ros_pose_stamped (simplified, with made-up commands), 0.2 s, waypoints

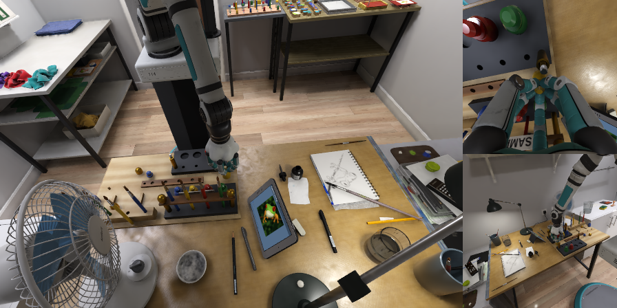R 510 206 69, 0 0 -100, 92 40 0, 10, tips 0 -14 146, 13 -4 146, 8 10 147, -8 10 147, -13 -4 146. Base. Camera 964 244 668, -65 -2 -76, 6 100 -7
pose: {position: {x: 0.5103, y: 0.2056, z: 0.0688}, orientation: {x: 0.547, y: 0.837, z: 0.002, w: 0.001}}
gripper: {position: 0.0105}
thumb: {thumb_x: 0.0000, thumb_y: -0.0139, thumb_z: 0.1462}
index: {index_x: 0.0128, index_y: -0.0043, index_z: 0.1464}
middle: {middle_x: 0.0080, middle_y: 0.0100, middle_z: 0.1466}
ring: {ring_x: -0.0078, ring_y: 0.0104, ring_z: 0.1466}
little: {little_x: -0.0132, little_y: -0.0043, little_z: 0.1464}
base: {forward: 0.0000, left: 0.0000, turn_left: 0.000}

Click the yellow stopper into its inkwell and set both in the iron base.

pose: {position: {x: 0.5072, y: 0.1920, z: 0.0919}, orientation: {x: 0.550, y: 0.835, z: 0.000, w: 0.000}}
gripper: {position: 0.0108}
thumb: {thumb_x: 0.0010, thumb_y: 0.0062, thumb_z: 0.1332}
index: {index_x: -0.0161, index_y: 0.0050, index_z: 0.1245}
middle: {middle_x: -0.0102, middle_y: -0.0139, middle_z: 0.1239}
ring: {ring_x: 0.0100, ring_y: -0.0146, ring_z: 0.1247}
little: {little_x: 0.0146, little_y: 0.0047, little_z: 0.1247}
base: {forward: 0.0000, left: -0.0002, turn_left: 0.000}
